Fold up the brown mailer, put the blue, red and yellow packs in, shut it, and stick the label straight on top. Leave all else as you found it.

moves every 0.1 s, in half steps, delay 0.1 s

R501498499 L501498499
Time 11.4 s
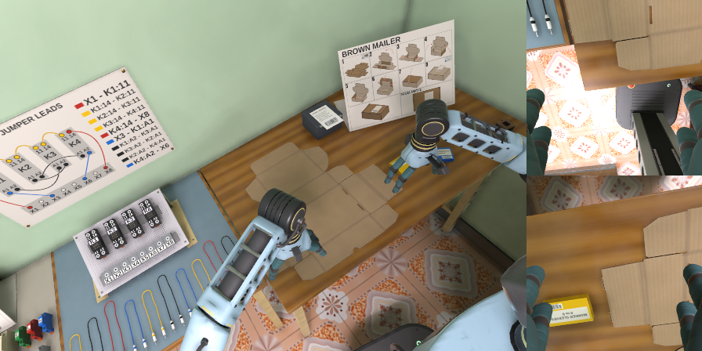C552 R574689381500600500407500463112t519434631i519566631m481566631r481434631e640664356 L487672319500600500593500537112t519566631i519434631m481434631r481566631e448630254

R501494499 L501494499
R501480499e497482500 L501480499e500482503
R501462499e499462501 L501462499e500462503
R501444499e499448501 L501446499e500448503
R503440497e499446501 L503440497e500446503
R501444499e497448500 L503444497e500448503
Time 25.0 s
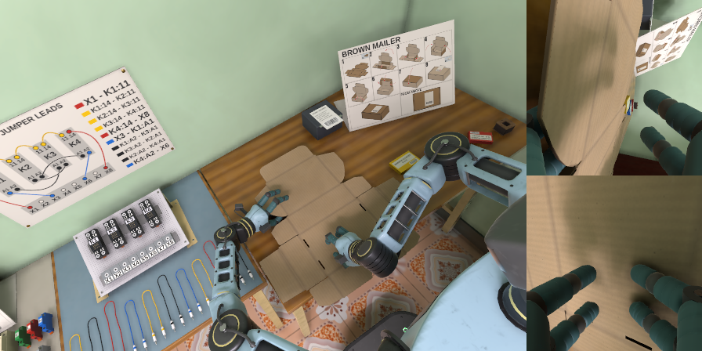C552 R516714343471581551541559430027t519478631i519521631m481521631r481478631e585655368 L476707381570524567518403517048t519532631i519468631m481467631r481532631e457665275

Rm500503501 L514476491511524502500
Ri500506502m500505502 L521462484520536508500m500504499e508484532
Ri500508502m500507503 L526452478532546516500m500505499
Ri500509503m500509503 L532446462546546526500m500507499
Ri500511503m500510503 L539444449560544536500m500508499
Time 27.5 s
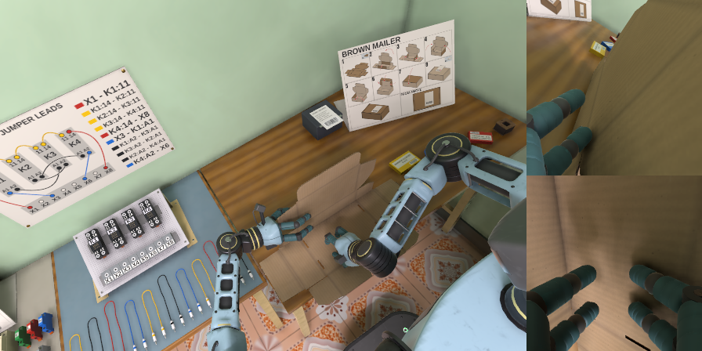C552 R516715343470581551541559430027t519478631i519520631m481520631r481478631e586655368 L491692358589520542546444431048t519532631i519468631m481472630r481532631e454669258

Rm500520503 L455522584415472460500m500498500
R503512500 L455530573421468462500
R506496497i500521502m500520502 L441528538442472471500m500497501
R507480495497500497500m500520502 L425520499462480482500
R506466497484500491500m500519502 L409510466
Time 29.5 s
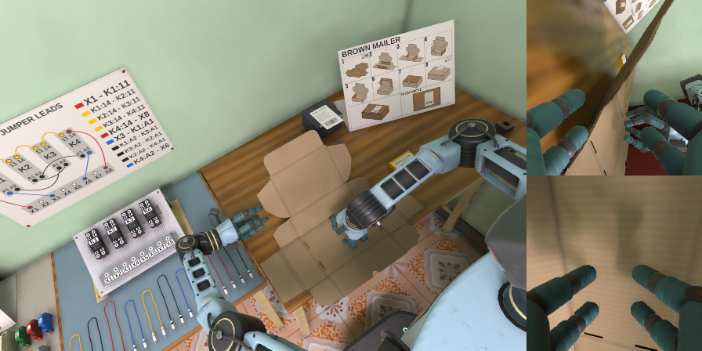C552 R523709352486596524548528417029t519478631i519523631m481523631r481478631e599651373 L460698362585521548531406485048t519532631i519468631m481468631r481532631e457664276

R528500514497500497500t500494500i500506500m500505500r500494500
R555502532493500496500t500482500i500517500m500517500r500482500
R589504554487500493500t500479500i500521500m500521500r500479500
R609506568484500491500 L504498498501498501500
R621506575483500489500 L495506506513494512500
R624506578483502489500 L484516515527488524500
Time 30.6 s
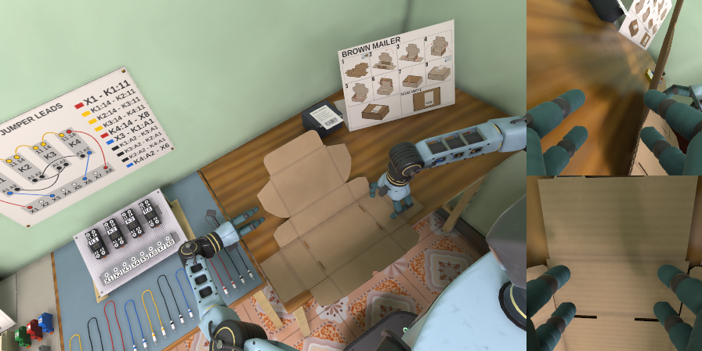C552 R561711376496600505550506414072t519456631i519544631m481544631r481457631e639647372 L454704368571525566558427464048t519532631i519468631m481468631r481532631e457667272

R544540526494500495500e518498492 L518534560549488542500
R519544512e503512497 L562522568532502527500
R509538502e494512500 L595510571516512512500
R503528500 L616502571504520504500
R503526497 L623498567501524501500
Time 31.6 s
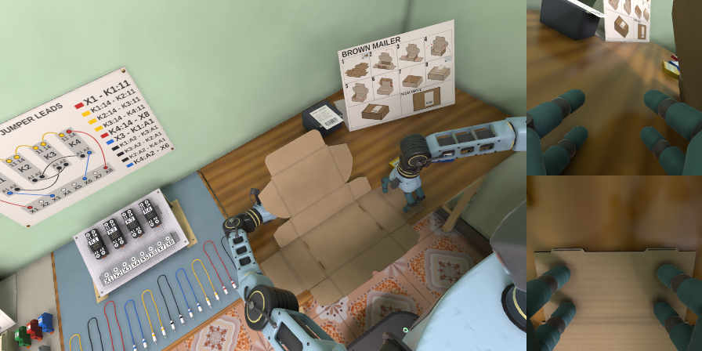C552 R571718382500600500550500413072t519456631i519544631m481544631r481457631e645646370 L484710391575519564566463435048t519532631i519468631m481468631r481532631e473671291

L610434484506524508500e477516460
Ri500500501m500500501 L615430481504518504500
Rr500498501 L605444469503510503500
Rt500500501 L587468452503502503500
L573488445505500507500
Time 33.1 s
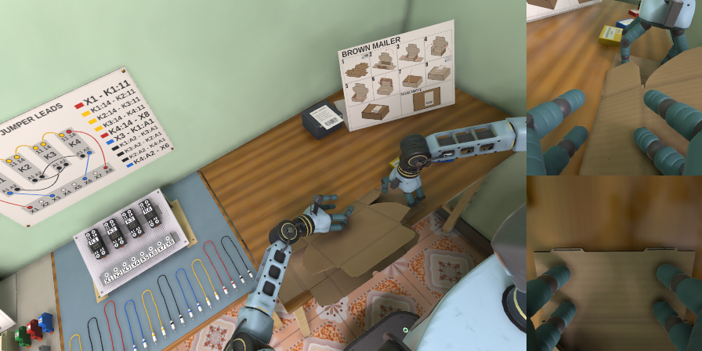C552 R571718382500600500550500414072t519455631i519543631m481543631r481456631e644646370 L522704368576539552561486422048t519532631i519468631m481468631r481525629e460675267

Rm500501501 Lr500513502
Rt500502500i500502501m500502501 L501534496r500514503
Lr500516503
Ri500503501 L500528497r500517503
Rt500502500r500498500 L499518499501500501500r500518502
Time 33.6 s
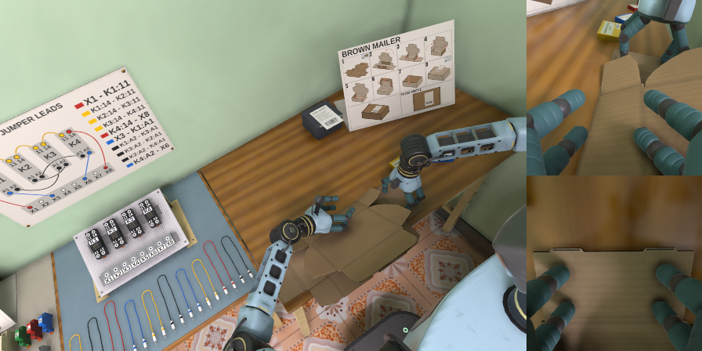C552 R571718382500600500550500414072t519455631i519543631m481543631r481456631e645646370 L523705368576540551560486421048t519532631i519468631m481468631r481526630e460675268

Rm500502501 L496506504503498494500r500519502
Rt500502500m500502501 L484488521503496481500r500520502
L469468542504496469500
Rm500502500 L452452567501496466500r500517500
Ri500502500 L437452583499496469500
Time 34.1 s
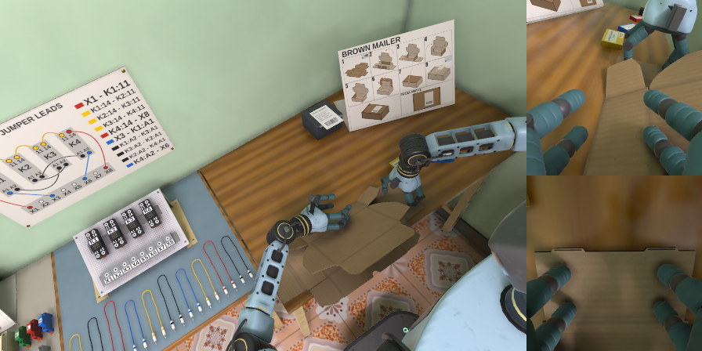C552 R571718382500600500550499414072t519456631i519544632m481544632r481457631e645647370 L520703371579533552560481422048t519532631i519468631m481468631r481538632e462677268

L419476586496498478500r500503499
R503522497r500496500 L405506573497498486500r500498500
R503502497 L402534548497494492500r500493500
R497478494500506500500 L405548524497490497500r500489500
R475458485501524501500 L410540491494488497500r500489499
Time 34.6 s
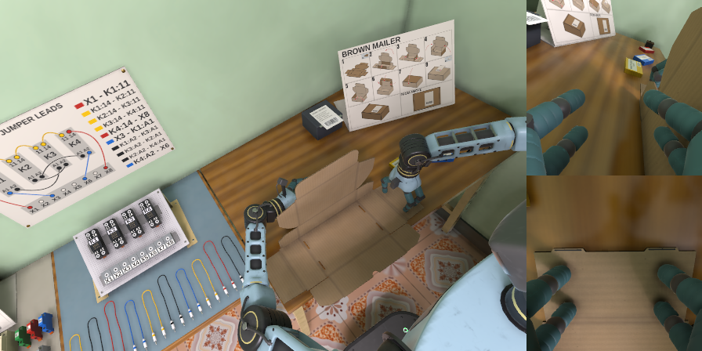C552 R571718382500600500550500414072t519456631i519544631m481544631r481457631e645646370 L503700386582521553557469424048t519532631i519468631m481468631r481544632e469675283

R448446474503546503500i500500499m500499500r500499500 L413522461491488498500
R426458462503564503500t500499500i500499500r500502500 L399510432486486495500r500495500
R415476460503574503500 L383506417481484491500e450488433
R410490459503578503500i500499500 L373506408472482486500r500499500
R409496460502580504500e410510521 L375502402464480477500
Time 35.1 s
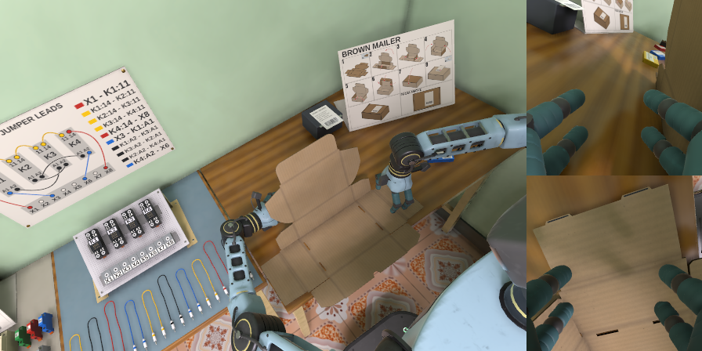C552 R561710377499600501519502402072t519457631i519545631m481545631r481455631e637646373 L482706379577523559563461432048t519532631i519468631m481468631r481533631e464675276

R405500459502580504500e402514516 L391496400452480470500
R401502458500580503500 L415490395443478459500
R393506456500578503500 L453488386440478450500
R389510455499576504500 L493490371442478444500
R394512459499570504500 L535492364449482443500
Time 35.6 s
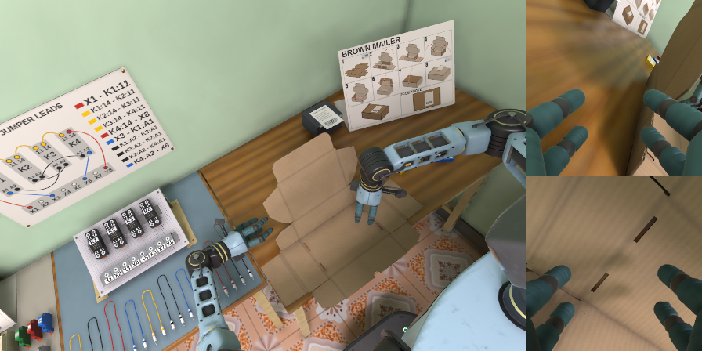C552 R539710369499600503461502408072t519456631i519544631m481544631r481455631e616650376 L460705357573526563558428462048t519532631i519468631m481468631r481532631e454669258

R406514463499562504500 L566494360458484445500
R432524473500546503500 L585496360462484446500
R461532483500528503500 L590498360467484448500e499416385
R484528494 L592506362471484452500e499404412
R496516499500504503500 L592516364477484457500
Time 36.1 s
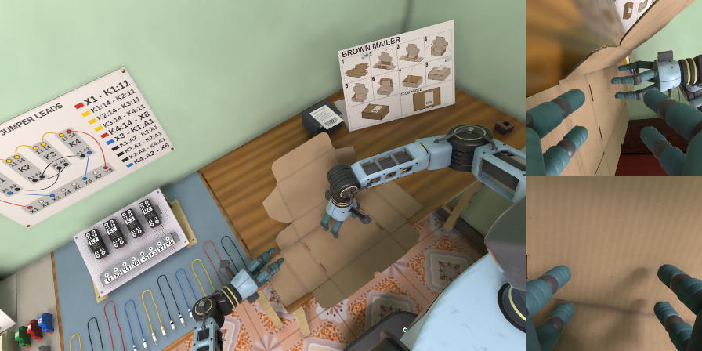C552 R521714362499600503427501432072t519456631i519544631m481544631r481455631e597655372 L471704328573518566526403497048t519532631i519468631m481468631r481532631e452658227

R501506501 L591536369486482471500
L590552376497482486500
L587564393504482498500
L587568414507484504500
L578552460509488502500
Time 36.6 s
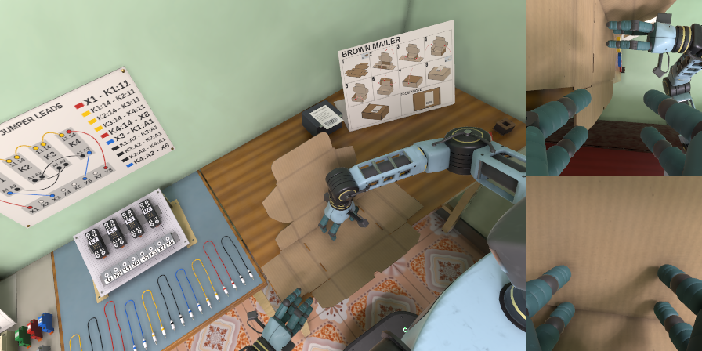C552 R520716362498600503426501433072t519456631i519544631m481544631r481455631e596655372 L489711301566511574507401509045t519532631i519471631m481468631r481532631e452641217

L564530499506494503500
L540514515
L522504512
L507500504
hold
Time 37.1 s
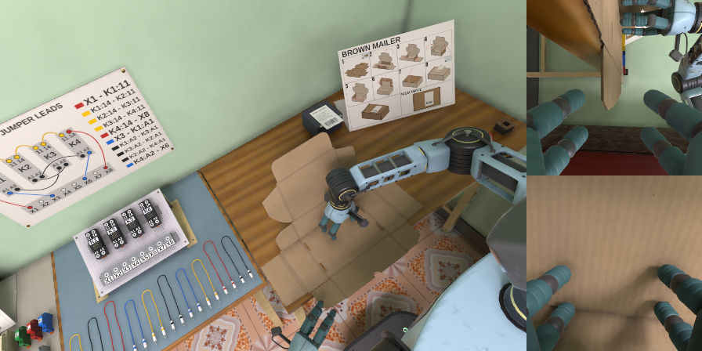C552 R520716362498600503426501433072t519456631i519544631m481544631r481455631e596655372 L501718298562509578508400505048t519532631i519468631m481468631r481532631e454649216

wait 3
R501498499 L500500500
R501496499
hold
L501500499
hold
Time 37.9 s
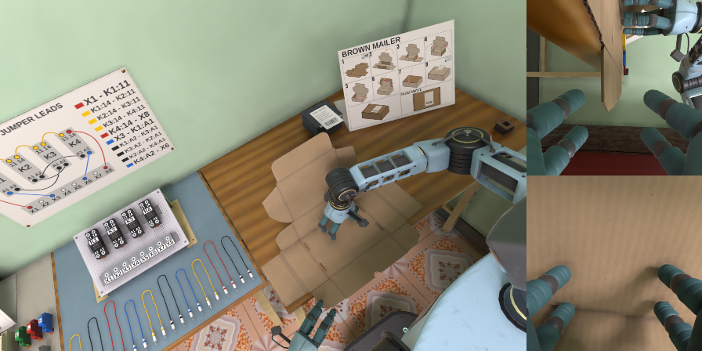C552 R520715361498600503426501433072t519456631i519544631m481544631r481455631e596655372 L501718298562509578508400505048t519532631i519468631m481468631r481532631e454649216

hold
R501506496500498500500 L524500503500496500500e511514488
R501512493500496500500 L544498508500494500500e523524472
R501518493 L569498523e537548466
R503520497501496501500 L578498536e544562467
R501520499 L583498546e548572474
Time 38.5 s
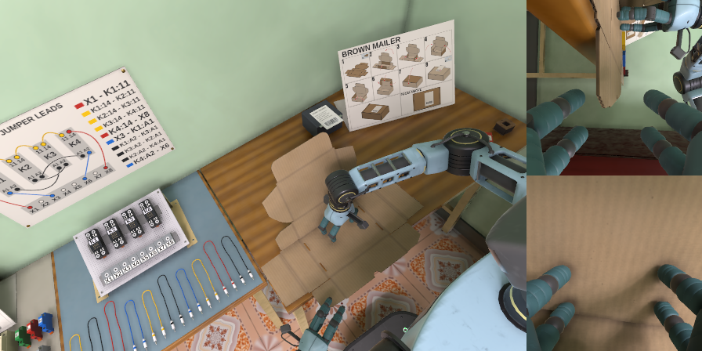C552 R519717361498600503427501432072t519456631i519544631m481544631r481455631e596656371 L509719300560509580507400505048t519532631i519468631m481468631r481532631e457653213

R503522500 L577500546e550572481
L565500541e543560488
L551498533e536548493
Ri500501501 L532490521e522524493
L516478509
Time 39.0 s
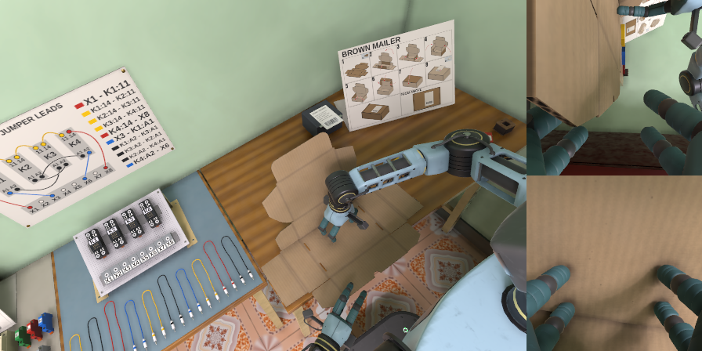C552 R519718361498600502427500431072t519456631i519543630m481544631r481455631e595656371 L523718309559508580508400505048t519532631i519468631m481468631r481532631e467667208

L499464501497508497500
Ri500501502 L489450500494518495500
Rm500499499 L482440511490522491500
Ri500502502 L483436525485520489500
Rt499501501 L488438543483518492500i500506500
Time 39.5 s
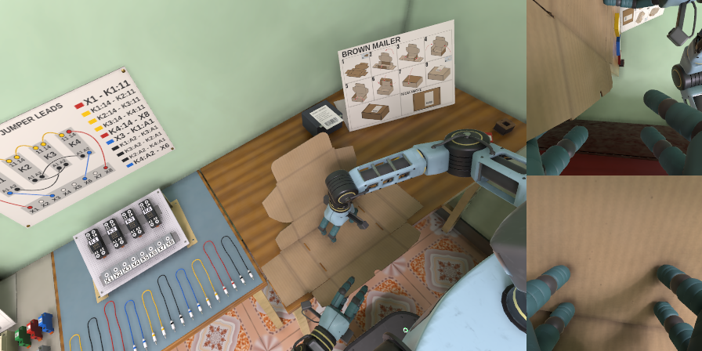C552 R519718361498600502427500431072t519456631i519543631m481544631r481455631e595656371 L522709309567510574505401509055t519532631i519461631m481468631r481532631e463662211

L497444560480518501500i500510500
Rm500501500 L505454575477520514500i500512500
L509464582474522528500i500514499
Ri500503501 L508478580475520542500i500515499e464500589
L503492573480520552500i500514499
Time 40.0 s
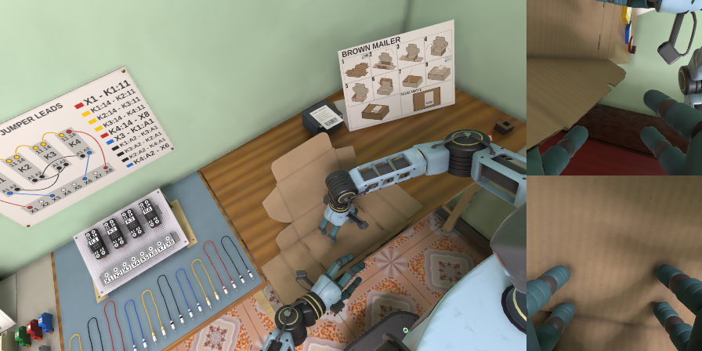C552 R519717360498600502427500432071t518456631i519543631m481544631r481455631e596656371 L523700321576526560514404525053t519532631i519463631m481468631r481532631e454657222

Ri500503501 L489502563489520563500i500512499
L477510552494522568500
Ri500503501 L474516546491518560500i500506499
L478522542486510547500i500502499
Ri500503501 L486526533487502529500i500498500
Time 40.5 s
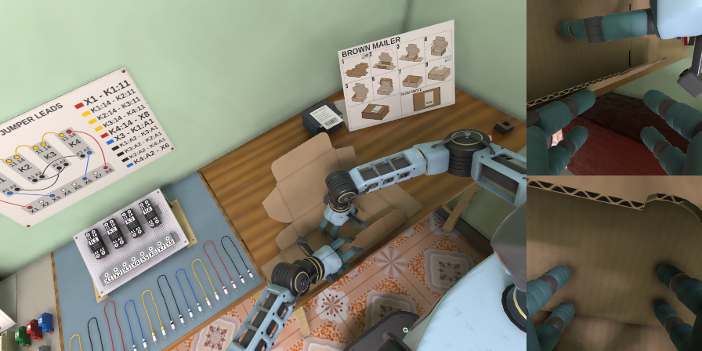C552 R519717361498600502427500432071t518456631i519544631m481544631r481455631e595656371 L520702332565562545555421529039t519532631i519477630m481468631r481532631e449657240

Rt500501501 L490528523494500516500i500496500
Ri500503501 L493530513i500493501
L495528509i500490502
Ri500504501 L498522509i500485503
Li500480504
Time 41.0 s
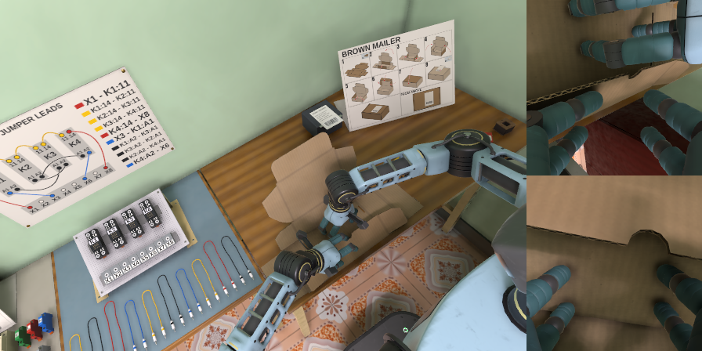C552 R519717361498600502427500431071t519456631i519543631m481544631r481455631e595656371 L518706335558569542562428532032t519532631i519484627m481468631r481532631e449659246

L500514508i500476505
L502510507i500472505
L503500506i500468505
L506488500500502497500i500465505
L508476486509502484500i500463504
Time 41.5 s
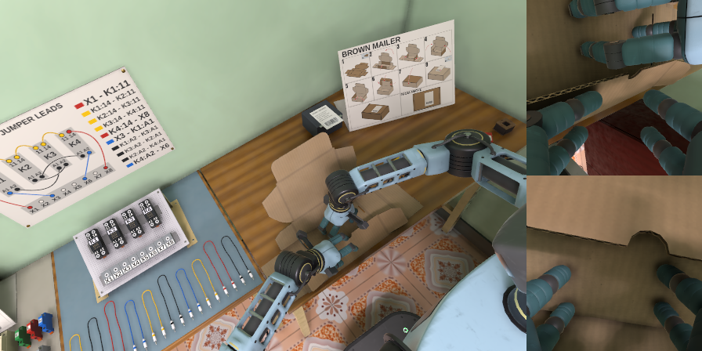C552 R519717361498600502427500431071t519456632i519544631m481544631r481455631e595656371 L518706335558569543563429531035t519532631i519481628m481468631r481532631e449660246

L510468466518502468500i500464502
L513470447529502451500i500467499
Rt499499500 L513472439537500442500
L513480441539498443500i500488498
L512482446533496455500i500497499
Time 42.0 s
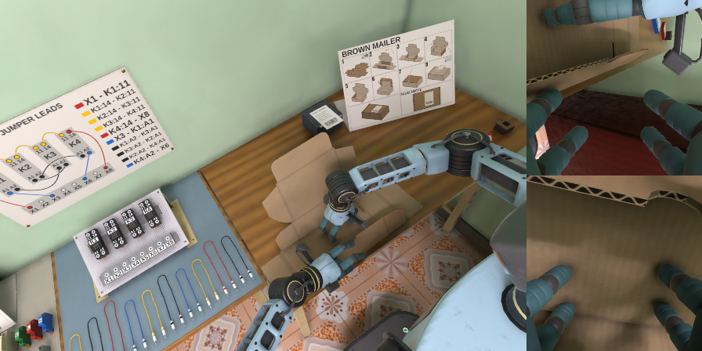C552 R519717361498600502427500431071t519456631i519544631m481544631r481455631e595656371 L522699326575542551540410516069t519532631i519447631m481468631r481532631e449656233

L509474451523496469500i500505500
R504518498i500504500 L500462459509498481500i500510501
R504494498 L460462485485496486500i500517501
R504462498 L417470513460494488500i500517501
R507418493t500499500 L384482535441492487500i500516500
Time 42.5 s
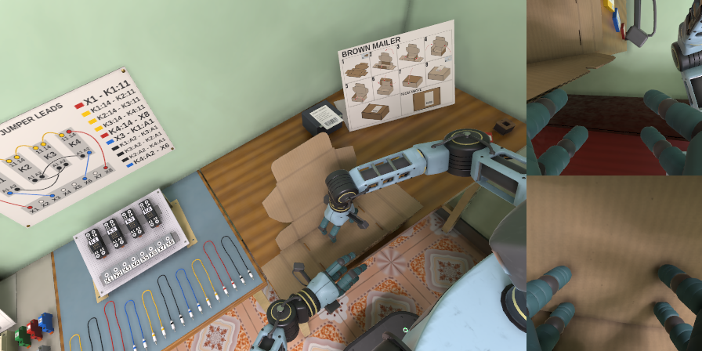C552 R520717360499600502427500431073t518456631i519546631m481544631r481455631e596656371 L519692318579524556521403511060t519532631i519456631m481468631r481532631e452650222

R512384484501494501500i500499500 L374492542434490489500i500511499
R527390462500472500500t501500500i500497500 L377502536429484492500i500505499
R540412444500444497500 L382512528428480496500
R551448433500416497500 L396518516428476502500
R556474430498398496500 L410520510435476506500i500499500
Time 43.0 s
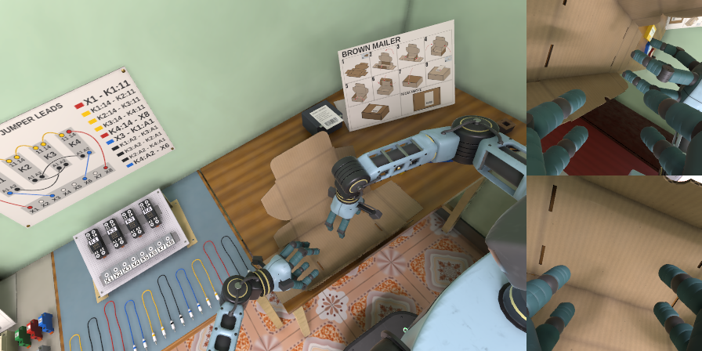C552 R524697354497600503442501418073t519456631i519545631m481544631r481455631e598649374 L493692325577544547511419558047t519532631i519469631m481468631r481532631e450647225

R558492428498388496500 L429518506445480507500
R558498428498386496500 L448516504456484506500
R552500431498392496500 L469512501472490504500
R550500437498402496500
R542500446498418496500
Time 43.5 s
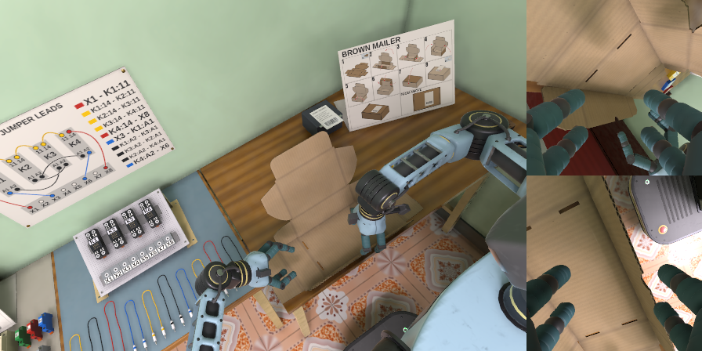C552 R535695339498600501518501402072t519456631i519544631m481544631r481455631e603647375 L479695326570561538504444583048t519532631i519468631m481468631r481532631e448649230

R534500458498436496500
R520500475499460499500
R511500488
hold
hold
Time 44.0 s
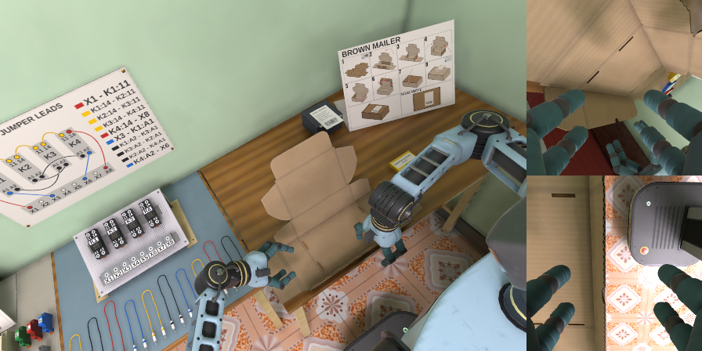C552 R540695333499600500552500415072t519456631i519544631m481544631r481455631e603647375 L479696326569561538504445583048t519532631i519468631m481468631r481532631e448649230

R503500500
R501502501t500504500i500496500m500494501r500505500
R499512501504502501500 L497502503496496502500
R493524505507504504500t500504500i500496500m500494500r500505500 L492506506492492500500
R489538506513504507500t500505500i500496500m500495500r500505500 L486510509486486501500
R486546509516504509500i500496500m500495500r500505500 L482514511482482499500
R489550509517504511500t500505500i500496500m500495500r500505500e493512496 L479514514479478499500
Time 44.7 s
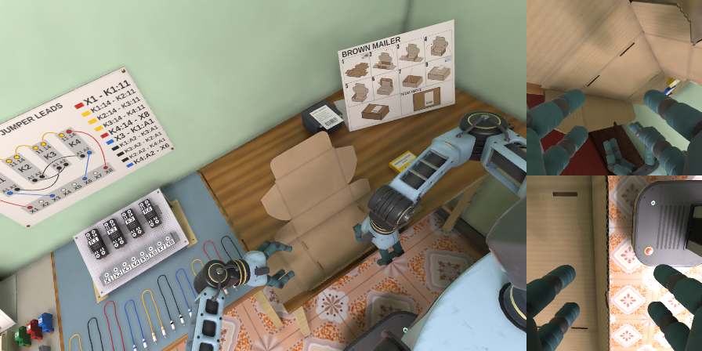C552 R539698334498600504551504414063t519461631i519540631m481538631r481461631e603648375 L478697327568563538501448585048t519532631i519468631m481468631r481532631e448649231

R492548509516502509500t500505500i500495500m500495500r500505500e496508499 L479516514479478499500
R498538509513500509500t500505500i500495500m500495500r500505500 L478516515480478501500
R499528507510500507500t500505500i500495500m500495500r500505500 L479514514480478501500
R502516504t500505500i500495500m500495500r500505500 L478514515477478501500
R500508503t500505500i500495500m500495500r500505500 L479516514477478501500
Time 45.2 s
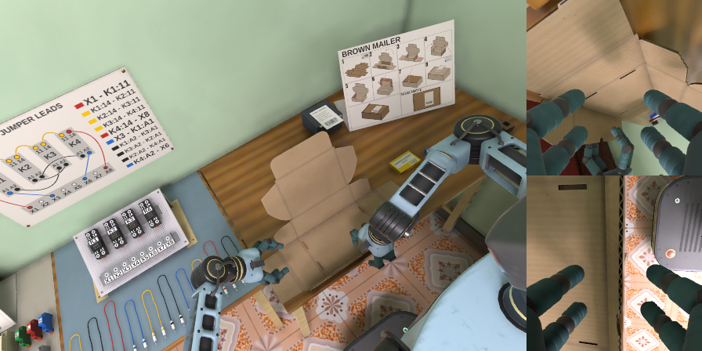C552 R537708336492599514549517414050t519468631i519534631m481531631r481467631e601650375 L472700330562569538486462591048t519532631i519468631m481468631r481532631e448651234

R501502501501500501500t500506500i500495500m500495500r500505500 L478516515477478501500
Rt500506500i500494500m500495500r500505500 L479516514479478499500
R503500500t500506500i500494500m500494500r500505500 L478514515480478501500
R501502499t500506500i500494500m500494500r500505500 L479514514480480501500
Rt500506500i500494500m500494500r500505500 L478514515477480501500
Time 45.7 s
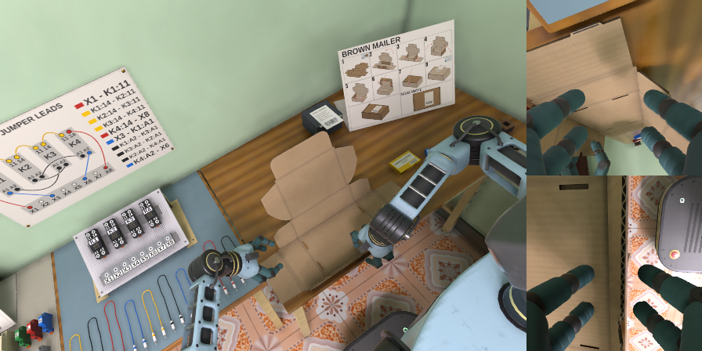C552 R536709336491598516549518415034t519477631i519527632m481524631r481474631e601650374 L467704334557574536471477593048t519532631i519468631m481468631r481532631e448653239

Rt500506500i500494500m500494500r500505500 L478514515477478501500
R504500498t500506500i500494500m500494500r500505500 L478516515477478501500
Rt500506500i500494500m500494500r500505500 L479516514480478501500
Rt500506500i500494500m500494500r500505500 L479516514480478501500
Rt500506500i500494500m500494500r500505500 L481516518480478501500
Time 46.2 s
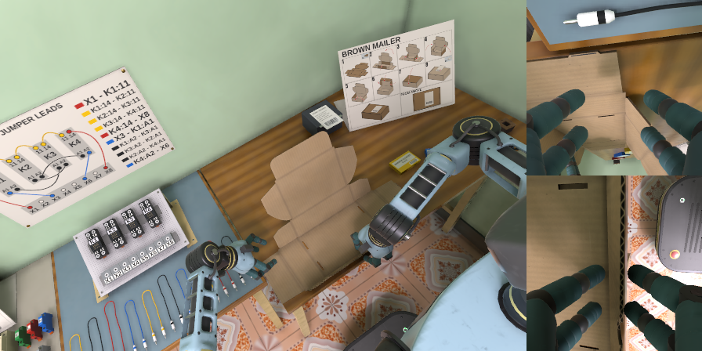C552 R536709336491598516549518415017t519486631i519518632m481516631r481481631e601651374 L462708337551580531457493590048t519532631i519468631m481468631r481532631e447655245

Rt500506500i500494500m500494500r500505500 L485518522480480501500
Rt500506500i500494500m500494500r500505500 L491520524483484501500
Ri500494500m500494500r500505500 L501518525489490500500
Rt500501500i500494500m500499500r500505500 L508514524
Rt500500499i500498499r500505500 L512512519
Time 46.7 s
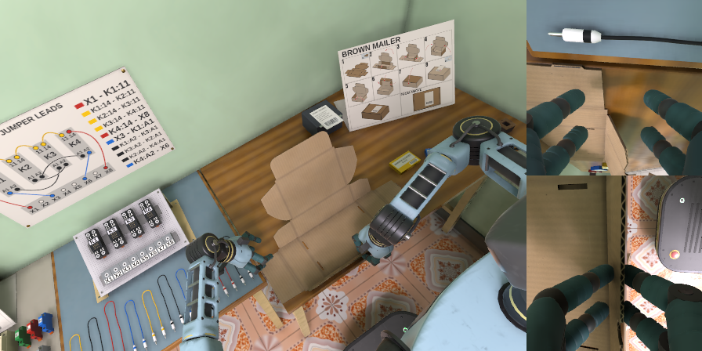C552 R536709336491598516549518415001t519493632i519510632m481509632r481488631e601651374 L458712342548584527445504584048t519532631i519468631m481468631r481532631e448657252

Rm500500499r500505500 L511508515
R501504501t500503499i500497499m500497499r500503500
R503508500t500510496i500485494m500485494r500511495 L504500504
R503512500t500517491i500474486m500474486r500521487
R503514500t500522487i500468479m500468479r500528480
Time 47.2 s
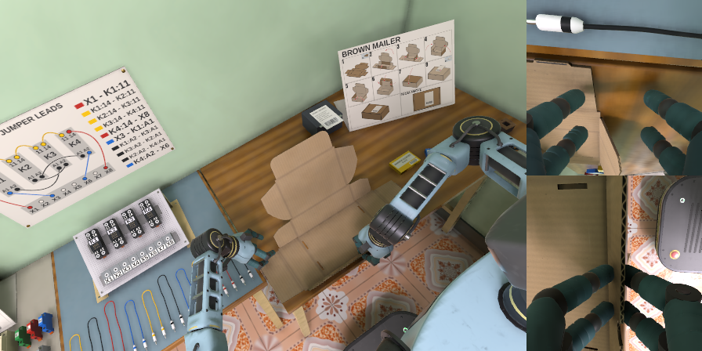C552 R536710336491598516549518415000t519494631i519509632m481508632r481493631e601651374 L460714345548584526445505583048t519532631i519468631m481468631r481532631e449659255

Rr500527481
Rr500526482
R500510503t500520489r500526483
hold
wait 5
L516498509
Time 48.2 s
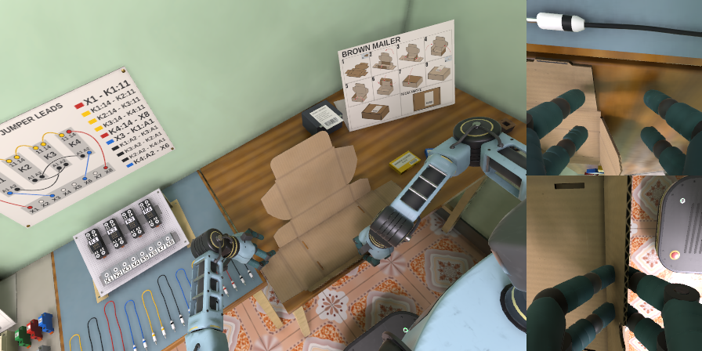C552 R537710336491598516549519415000t519495630i519508631m481507631r481495630e601651374 L460714345547584527445505583048t519532631i519468631m481468631r481532631e449659255

L535498515
L556500522e502500513
L570500518
L575500498
L572498474
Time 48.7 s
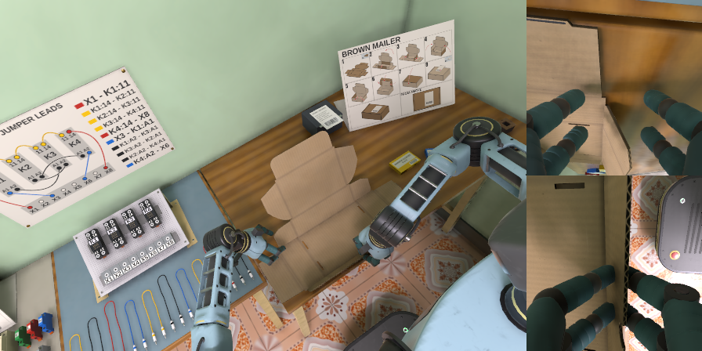C552 R537710336491598516549519415000t519495630i519508631m481507631r481495630e601651374 L469714348547584527445505583048t519532631i519468631m481468631r481532631e449659257

L564498451499498499500
L560498441497496497500
L561498445496494496500r500499500
L570498459496492496500
L578498480493490496500r500496500
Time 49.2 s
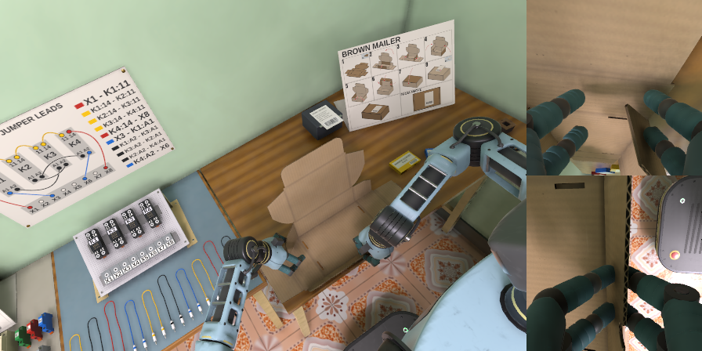C552 R537710336491598516549519415000t519495630i519508631m481507631r481495630e601651374 L483714338547584527442506581048t519532631i519468631m481468631r481535631e448657249

Rt500519490m500469479r500525484 L582498502491488495500
L576496521491486495500r500495500
L568496532491486495500
L553496537493488496500
L534498531
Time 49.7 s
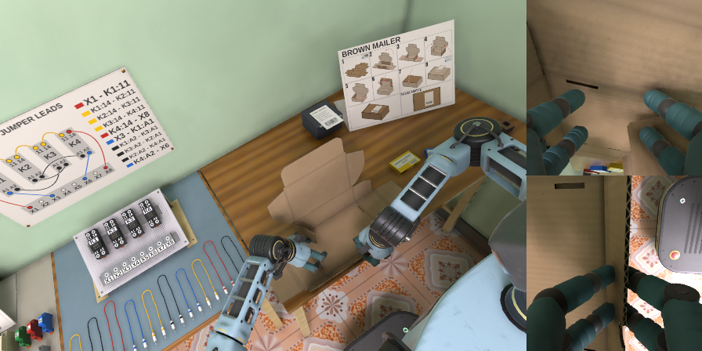C552 R537710336491598516549519415000t519495630i519508631m481507631r481495630e601651374 L499713340547584527435513575048t519532631i519468631m481468631r481531631e449660251

L496500504503504500500
L458502475510516504500
L416504453514524508500
L394506444514526508500r500501500
L390504437512524508500r500502500
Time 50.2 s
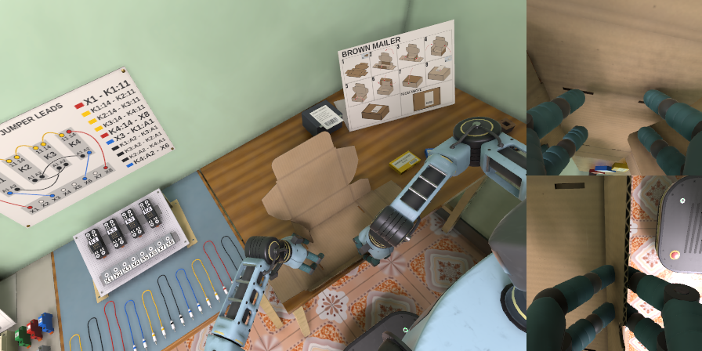C552 R537710336491598516549519415000t519495630i519508631m481507631r481495630e601651374 L492713337547584527440508580048t519532631i519468631m481468631r481530631e449659250

L401504425512522508500
L439500406510518507500r500502500
L482500389509516505500
L522498390
L543498409501506501500
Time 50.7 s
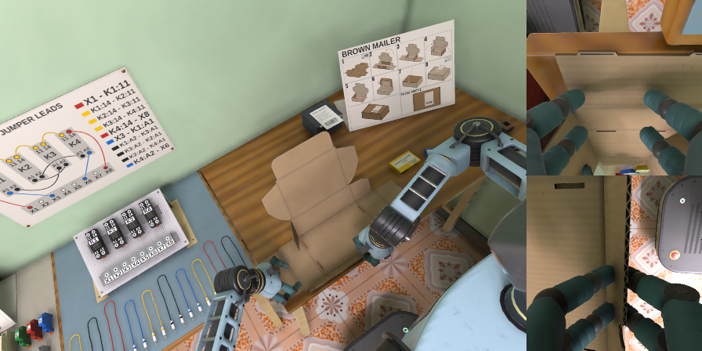C552 R537710336491598516549519415000t519495630i519508631m481507631r481495630e601651374 L478714318547584527452498588048t519532631i519468631m481468631r481532631e448649232

L552500458
L553500508
L544500546
Ri500468478 L530500565
L507498572
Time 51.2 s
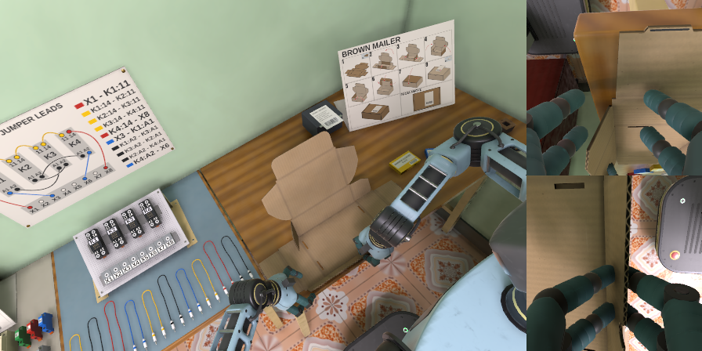C552 R537710336491598516549519415000t519495630i519508631m481507631r481495630e601651374 L487714314547584527453498588048t519532631i519468631m481468631r481532631e449645226

L489498574e493538564
L492496577
L509494576
L537496566
L556498557
